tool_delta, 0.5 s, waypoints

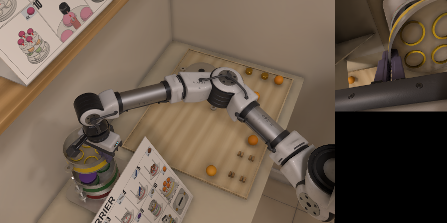R -226 888 553, 1 100 0, -88 1 48, 4. Base. Camera 1954, -4 78 63, 100 5 0

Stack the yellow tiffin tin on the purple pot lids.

R502500519499500498496
